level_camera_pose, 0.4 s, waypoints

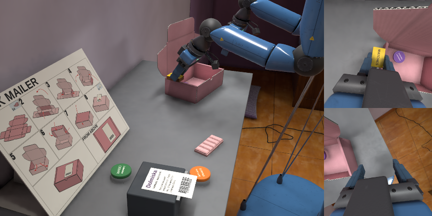R 307 452 1394, -20 97 16, 60 -1 80, 84. L 61 465 1126, -46 84 28, 53 0 85, 35. Base. Camera 575, 0 47 88, 100 -1 0
R577613598480597516560499580084 L515616531454584528553500585035 B500500500

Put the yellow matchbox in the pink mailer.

L533619568456584532559500581027
